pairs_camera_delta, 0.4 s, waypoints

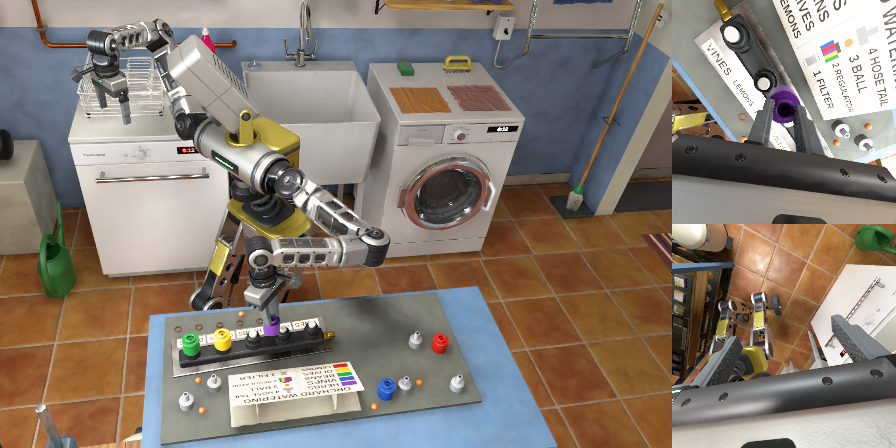R -644 -327 1682, -8 76 65, -75 -48 46, 110. L -165 234 1472, 7 81 58, -48 54 -69, 25. Base. Camera 1316, 8 -76 -65

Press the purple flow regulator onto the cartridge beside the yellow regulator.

R: position x=+0 y=+0 z=+0 | L: position x=-50 y=+5 z=+6 rotation rx=+0.0 ry=+0.0 rz=+0.1 grip=-24 | base forward=+0 left=+0 turn_left=+0.0
